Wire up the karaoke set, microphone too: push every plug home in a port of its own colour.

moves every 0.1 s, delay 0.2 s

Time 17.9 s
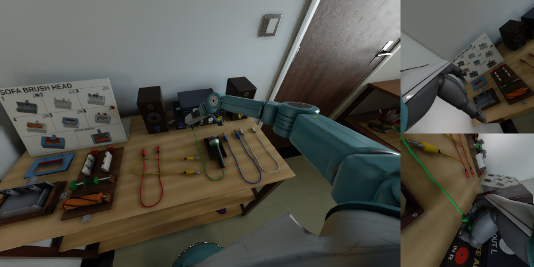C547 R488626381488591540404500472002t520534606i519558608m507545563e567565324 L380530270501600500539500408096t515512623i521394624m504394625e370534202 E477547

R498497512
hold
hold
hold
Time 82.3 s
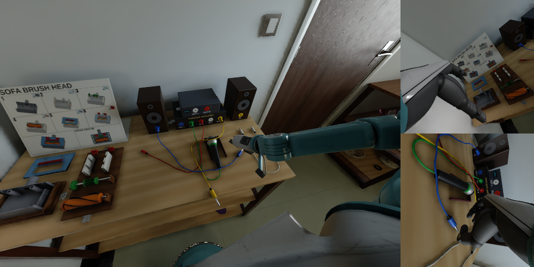C547 R546623341529588538422500562012t518528607i518566608m506543574e617548298 L380530270501600500539500408096t515512623i521394624m504394625e370534201 E477547

R499522499e492506509
R500514500500499500500
R500506500
hold
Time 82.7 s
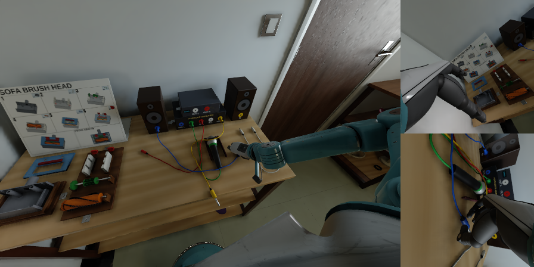C547 R546633341529588538420500560012t518528607i518566608m506543574e614551301 L380530269501600500539500408096t515512623i521394624m504394625e370534201 E477547

hold
Rt500503500i500497500
Rt500505500i500494500
hold
Ri501494500
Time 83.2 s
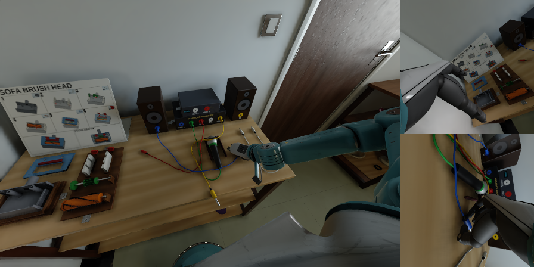C547 R546634341529587539420500560010t517529607i518565608m506543574e613552301 L380530270501600500539500408096t515512623i521394624m504394625e370534201 E477547

Ri501494500
Ri500499499
Rt500501498i500496497m500500499
R500501500t501506496i501493495m500500497
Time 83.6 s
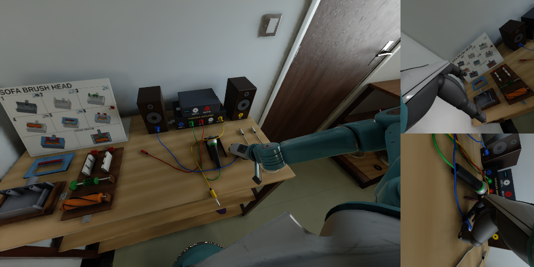C547 R546634341529587539420500560004t517532607i518559609m506543574e613552301 L380530270501600500539500408096t515512623i521394624m504394625e370534201 E477547

Rt501510494i502490494
Rt501509495m500500497
Rt501511495i502488495m500500497
Rt501509496i502490496m500500497
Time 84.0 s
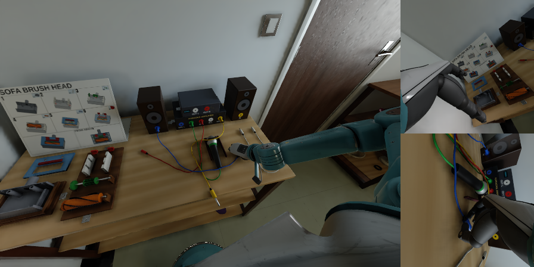C547 R546634341529587539420500560003t518533606i518558608m507544571e613552301 L380530270501600500539500408096t515512623i521394624m504394625e370534201 E477547

Rt500505497i501493497m500500497
R500500500t501508496i502492496m500500497
R500497501t501509495i502490494m500500497
R499492501500499500500i502490495m500500497
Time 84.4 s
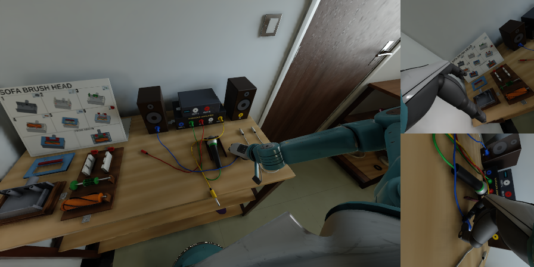C547 R546634341529587539420500560003t518533607i518558608m507544568e613552301 L380530270501600500539500408096t515512623i521394624m504394625e370534201 E477547

R495484501500497500500m500500497
R490478502500494500500m500501498
R480472504500489500500
R470469505499486500500
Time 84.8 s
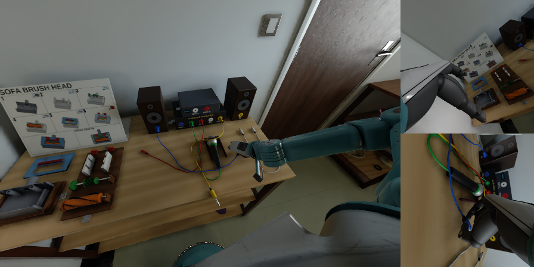C547 R544629341528588539418500557003t518533607i519558609m507544564e614550300 L380530269501600500539500408096t515512623i521394624m504394625e370534201 E477547

R461472505499483501500
R454477506499482501500
R450484508499482501500e471491529
R447491510499482500500e464492532
